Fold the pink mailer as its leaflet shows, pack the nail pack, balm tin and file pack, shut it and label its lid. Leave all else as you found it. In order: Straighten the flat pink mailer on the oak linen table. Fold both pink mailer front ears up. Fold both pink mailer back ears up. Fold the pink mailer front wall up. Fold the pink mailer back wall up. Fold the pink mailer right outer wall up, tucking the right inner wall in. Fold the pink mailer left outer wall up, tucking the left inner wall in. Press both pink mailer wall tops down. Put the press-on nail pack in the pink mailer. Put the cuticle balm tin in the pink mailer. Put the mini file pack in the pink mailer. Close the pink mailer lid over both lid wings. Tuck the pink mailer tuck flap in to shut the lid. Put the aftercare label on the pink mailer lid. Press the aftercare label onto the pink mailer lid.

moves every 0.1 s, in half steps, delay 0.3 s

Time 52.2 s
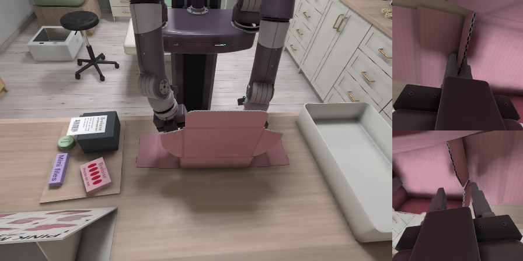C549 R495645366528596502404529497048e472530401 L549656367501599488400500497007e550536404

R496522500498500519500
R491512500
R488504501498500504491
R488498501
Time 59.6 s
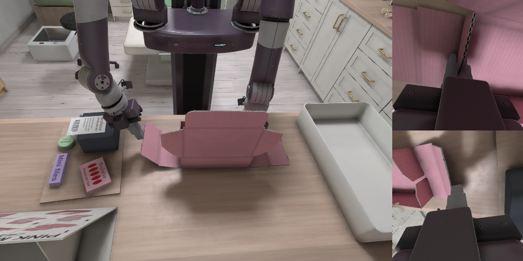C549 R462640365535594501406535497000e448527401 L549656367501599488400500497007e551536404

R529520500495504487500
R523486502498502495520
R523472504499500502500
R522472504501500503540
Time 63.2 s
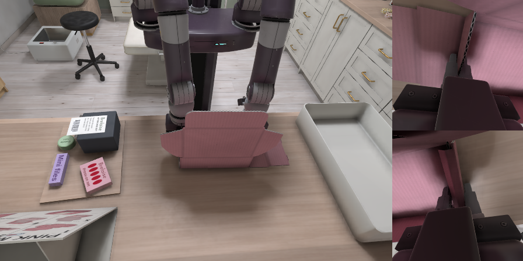C549 R494652366501600499400501497025e483533398 L549656367500599488400499496007e550536404

R495498502501500503492
R495498502501500503492
R495496502501500503493
R495496502501500503505
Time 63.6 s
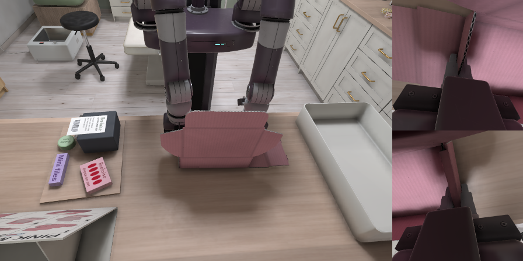C549 R493651366501600500400501497016e482532398 L549656367500599488400499496007e550536404

R495500502499500506500
R495506502499500511500
R497510503500500515500
R497510501500500520500
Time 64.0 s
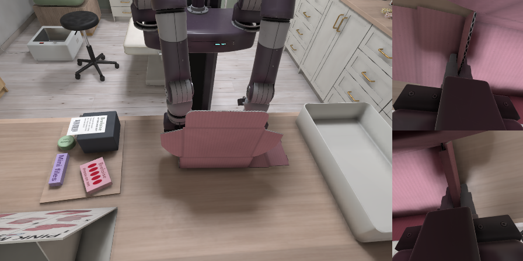C549 R493651366500600500400500497015e482532398 L549656367500599488400499496007e550536404

hold
R499508502501500507500
hold
R502508501
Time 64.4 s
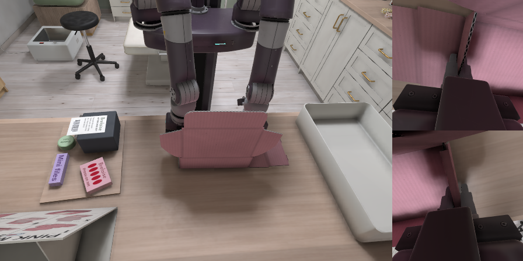C549 R492652366491600499400491497016e485534398 L549656367500599488400500496007e550536404

hold
hold
L503510503500500500519
hold
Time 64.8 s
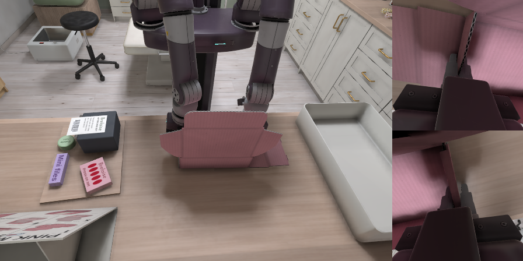C549 R492652366490599499401490497016e486534398 L549656367500599488400500497007e550536404

hold
hold
L504500502
L501468503
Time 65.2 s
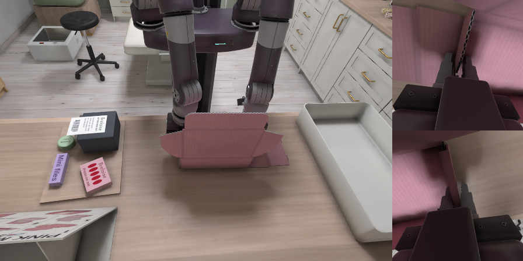C549 R492652366490599499401490497016e486534398 L548656367500599488400500496024e550536404

L498430504
L497404507
L506408511501502498500
L537438510505502498500
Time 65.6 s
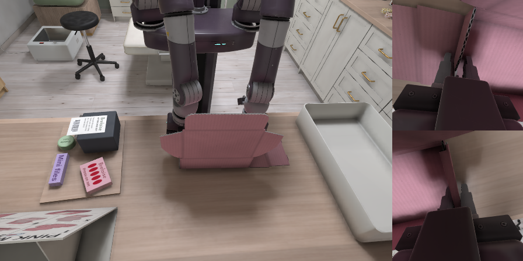C549 R492652366490599499401489497016e486534398 L549651367500599488400500496026e550530407

L569470507508500497474
L590490506509500495500
L600500506509500495500
L602514507509498495500
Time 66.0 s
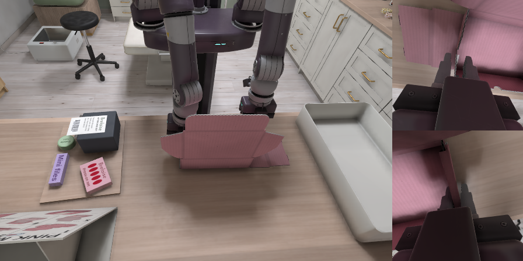C549 R492652366490599500401490497016e486534398 L552636369501599489400501497026e553520412

L596532507510498493500
L585554506508500493500
L570566506507500494500
L547566504
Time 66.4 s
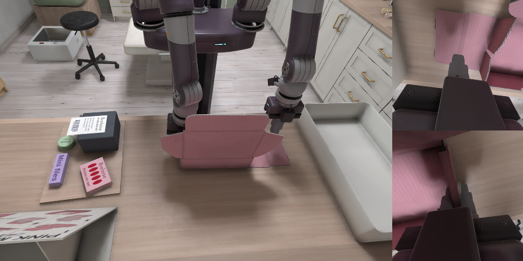C549 R492652366490599499401490497016e486534398 L572637369504600495400503497000e564522411

L527558504
L513542501
L504526502
L499518502
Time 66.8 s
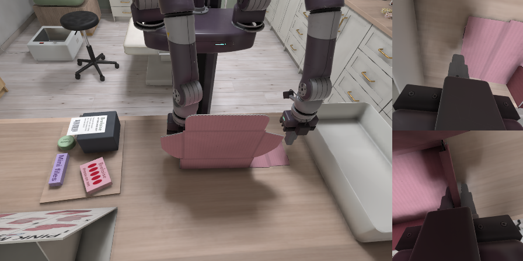C549 R492652366490599499401490497016e486534398 L587650370506600501400506497000e573534406

L499514502
hold
hold
L496508500499498506500
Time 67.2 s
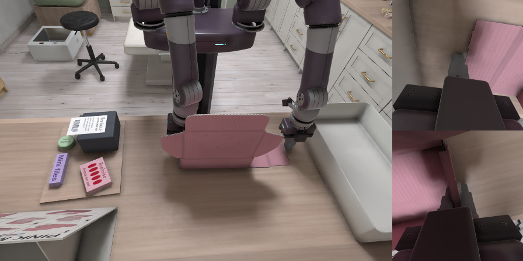C549 R492652366490599499401490497016e486534398 L588657370507600500400507497000e575540404

L491508500498498514500
L488508501498498514500
L486508502499498511500
L483506503500500509500
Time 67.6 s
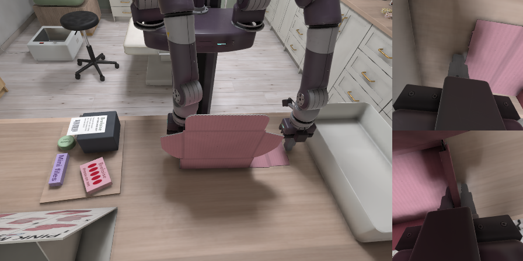C549 R492652366490599499401490497016e486534398 L588657370505600500400505496000e575540404

R497506503 L481506502499500506500
L486500502499498506500
L486492502498500508500
L486484502499500511500
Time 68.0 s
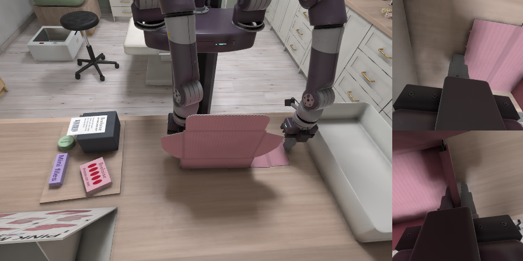C549 R492652366489599499401489497016e486534398 L587657370497600500400497496000e577540405

L488474501499500511500
L487466500499500513500
L484462501499500517500
L479460502500500520500
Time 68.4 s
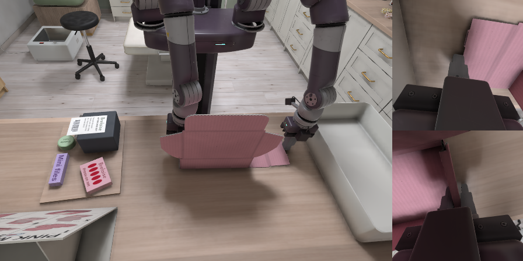C549 R492652366490599499401490497016e485534398 L586655370493600499400493496000e578539405

L477458503500500524500
L473458501498500528500
L469464501497500530500
L465490499493498534500
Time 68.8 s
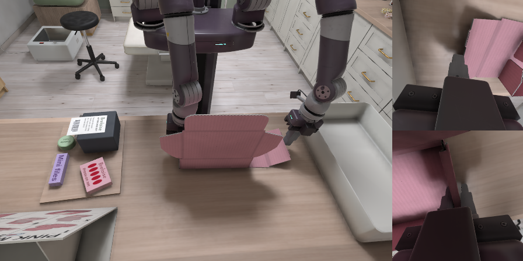C549 R492652366489599500401489497016e485534398 L584648370483599499402483496000e580534408

L463518499490496537500
L465536499488496530500
L464544501490494522500
L469520497492496512500
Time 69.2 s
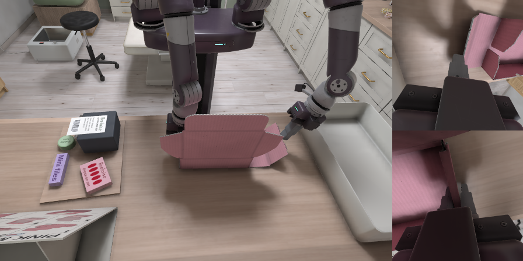C549 R492652366490599500401490497016e486534398 L578642370463593497407463496000e583533410

L474484499496498505520
L476468500500500500500
L478468501503502499540
L476474500503502497526
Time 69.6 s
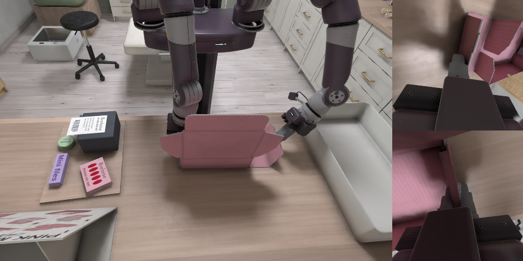C549 R492652366489599499401489497016e486534398 L572648369449585490415448496000e586540409

L471480500
L461484498497500501500
L451488497495498506500
L448492498495496511500
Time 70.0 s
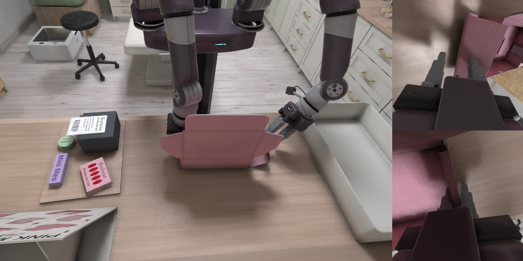C549 R492652366490599500401490497016e486534398 L568642369450586491414449496046e582534410

L450498499494496513496
L454504499492496514500
L459506499492496514496
L469502501492496512500
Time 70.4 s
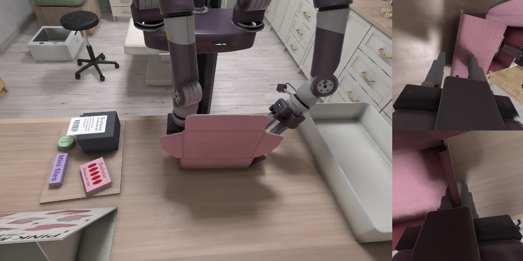C549 R492652366490599500401490497016e486534398 L559639369447584488416446496046e578532410

L478496501496498509507
L482498501502502496500
L484506501509506484503
L487508500512508479500
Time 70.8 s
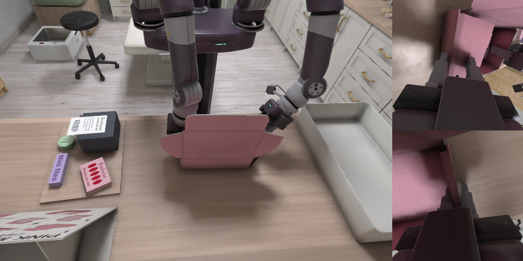C549 R492652366490599500401490497016e486534398 L550640368439577481422438496038e576534410

L491508500511506481500
L496508500511506481500
L496510500511506481500
L493514501512504475500
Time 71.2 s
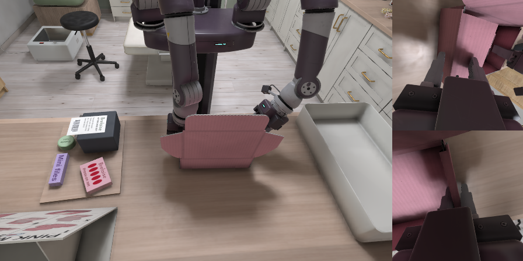C549 R492652366490599500401490497016e486534398 L547641368447584488416446496048e570532408

L492520503511502467500
L495524502506502463500
L497528503504500462494
L499530502502500461500
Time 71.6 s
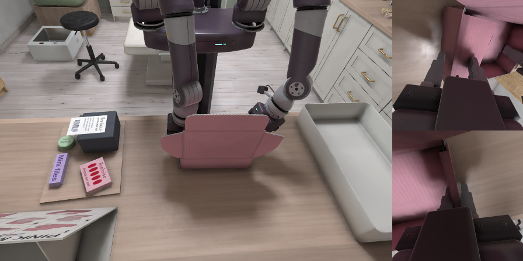C549 R492652366490599500401490497016e486534398 L546643368459591496409458496047e565531406

L504532502502500461494
L504528502501500470500
L504526502499500482500
L508516502500500491500
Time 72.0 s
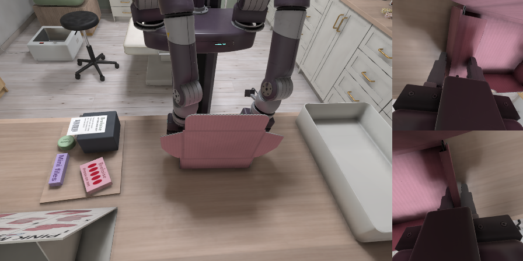C549 R492652366490599500401490497016e486534398 L545648368485599500401485496042e555531404

L510508502502500496490
L510498502
L510494502500500500490
L510492502
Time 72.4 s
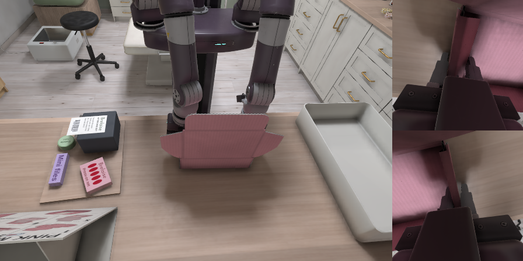C549 R492652366490599500401490497016e486534398 L547653368500600500400500496036e549535403

L508492502
hold
L504494502
hold
